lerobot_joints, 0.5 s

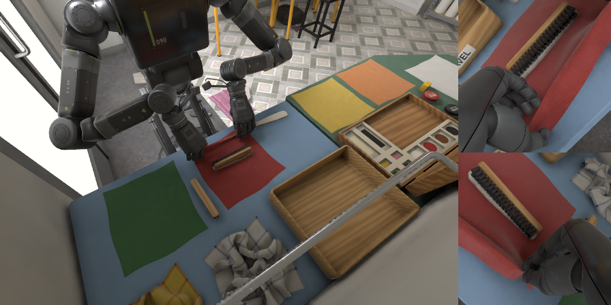R joints 43 36 -56 126 34 -91 52, 390 -95 48, -14 0 -99, 96 26 -13, 0, tips 15 39 125, 22 50 125, 5 49 126, -12 47 122, -27 48 109. L joints 34 37 -61 131 15 -87 56, 359 88 15, -1 0 -100, -97 25 1, 28, tips 15 -26 125, 21 -68 125, 4 -68 125, -12 -69 121, -28 -71 109. Torso joints 267. Base. Camera 824 -219 663, -50 28 -82, 52 85 -2
{"right_j1.pos": 43.2, "right_j2.pos": 36.4, "right_j3.pos": -56.2, "right_j4.pos": 125.5, "right_j5.pos": 33.8, "right_j6.pos": -90.8, "right_j7.pos": 52.5, "right_grip.pos": 0, "right_thumb_x.pos": 14.9, "right_thumb_y.pos": 39.5, "right_thumb_z.pos": 125.4, "right_index_x.pos": 22.1, "right_index_y.pos": 49.8, "right_index_z.pos": 125.5, "right_middle_x.pos": 4.7, "right_middle_y.pos": 49.1, "right_middle_z.pos": 126.1, "right_ring_x.pos": -12.3, "right_ring_y.pos": 46.8, "right_ring_z.pos": 121.7, "right_little_x.pos": -27.3, "right_little_y.pos": 48.5, "right_little_z.pos": 109.1, "left_j1.pos": 33.5, "left_j2.pos": 37.3, "left_j3.pos": -60.9, "left_j4.pos": 131.4, "left_j5.pos": 15.3, "left_j6.pos": -87.2, "left_j7.pos": 56.1, "left_grip.pos": 29, "left_thumb_x.pos": 15.4, "left_thumb_y.pos": -25.8, "left_thumb_z.pos": 124.6, "left_index_x.pos": 20.9, "left_index_y.pos": -68.5, "left_index_z.pos": 125.3, "left_middle_x.pos": 3.8, "left_middle_y.pos": -68.2, "left_middle_z.pos": 125.1, "left_ring_x.pos": -12.2, "left_ring_y.pos": -68.9, "left_ring_z.pos": 121.4, "left_little_x.pos": -27.7, "left_little_y.pos": -71.1, "left_little_z.pos": 109.3, "t1.pos": 267.1, "forward.pos": 0.0, "left.pos": 0.0, "turn_left.pos": 0.0}

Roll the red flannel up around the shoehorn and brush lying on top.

{"right_j1.pos": 43.2, "right_j2.pos": 36.3, "right_j3.pos": -56.2, "right_j4.pos": 125.5, "right_j5.pos": 33.8, "right_j6.pos": -90.8, "right_j7.pos": 52.5, "right_grip.pos": 0, "right_thumb_x.pos": 17.7, "right_thumb_y.pos": 65.4, "right_thumb_z.pos": 115.0, "right_index_x.pos": 19.7, "right_index_y.pos": 37.0, "right_index_z.pos": 120.6, "right_middle_x.pos": 4.9, "right_middle_y.pos": 41.5, "right_middle_z.pos": 122.4, "right_ring_x.pos": -12.3, "right_ring_y.pos": 46.8, "right_ring_z.pos": 121.7, "right_little_x.pos": -27.2, "right_little_y.pos": 48.4, "right_little_z.pos": 109.1, "left_j1.pos": 33.8, "left_j2.pos": 37.0, "left_j3.pos": -60.9, "left_j4.pos": 130.8, "left_j5.pos": 15.7, "left_j6.pos": -87.2, "left_j7.pos": 55.9, "left_grip.pos": 10, "left_thumb_x.pos": 15.3, "left_thumb_y.pos": -34.0, "left_thumb_z.pos": 124.6, "left_index_x.pos": 20.9, "left_index_y.pos": -59.3, "left_index_z.pos": 125.4, "left_middle_x.pos": 3.8, "left_middle_y.pos": -58.4, "left_middle_z.pos": 125.2, "left_ring_x.pos": -12.2, "left_ring_y.pos": -59.3, "left_ring_z.pos": 121.5, "left_little_x.pos": -27.8, "left_little_y.pos": -61.3, "left_little_z.pos": 109.3, "t1.pos": 267.0, "forward.pos": 0.2, "left.pos": -0.2, "turn_left.pos": 0.0}
